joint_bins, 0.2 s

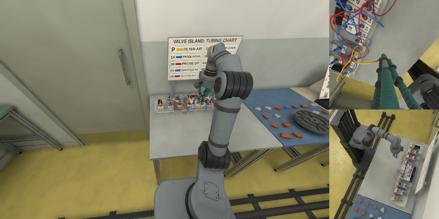R joints 23 -12 15 78 -32 103 -25, 551 -123 176, 4 0 -100, -30 -95 -1, 14. Torso joints 599. Base. Head -5 44. Camera 22 161 637, 72 -6 -69, -9 -100 0

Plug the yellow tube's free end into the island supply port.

128 130 115 146 154 85 153 0 128 128 128 128 128 128
